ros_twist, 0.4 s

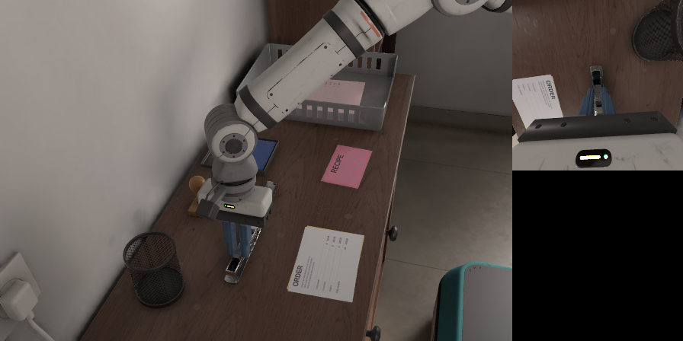R 648 410 37, 0 11 -99, 100 1 0, 12. Camera 388 949 698, 28 -71 -64, -95 -31 -7

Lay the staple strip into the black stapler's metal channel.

twist: {linear: {x: 0.000, y: 0.000, z: -0.010}, angular: {x: 0.00, y: 0.00, z: 0.00}}
gripper: {position: 0.010}
